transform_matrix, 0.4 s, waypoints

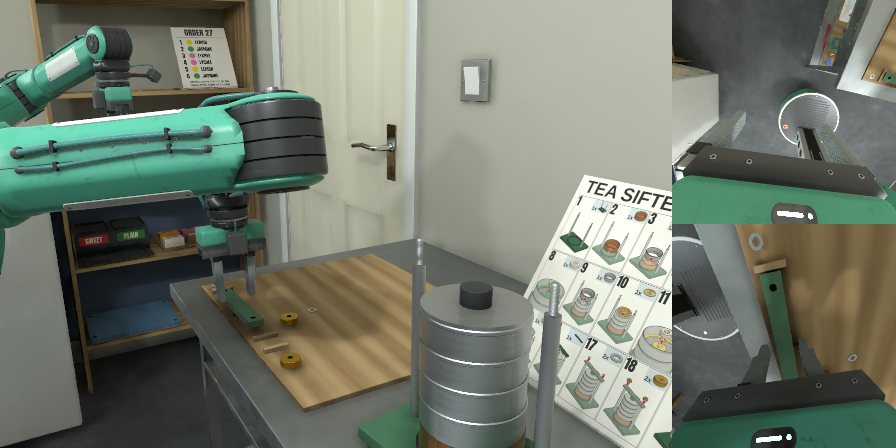R 481 -108 46, 0 -6 -100, 100 -7 1, 43. L 390 309 274, 0 0 -100, 0 -100 0, 110. Base. Camera 164 -1005 419, 49 83 -26, 86 -51 -2
right matrix: 0.071 0.997 0.004 0.481 0.996 -0.070 -0.060 -0.108 -0.059 0.008 -0.998 0.046; gripper: 0.043
left matrix: 1.000 0.001 -0.003 0.390 0.001 -1.000 0.001 0.309 -0.003 -0.001 -1.000 0.274; gripper: 0.110
base: 0.000 0.000 0.000

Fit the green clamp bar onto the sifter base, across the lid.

right matrix: 0.071 0.998 0.001 0.482 0.995 -0.070 -0.069 -0.109 -0.069 0.006 -0.998 0.029
left matrix: 1.000 0.002 -0.002 0.390 0.002 -1.000 0.001 0.309 -0.002 -0.001 -1.000 0.274
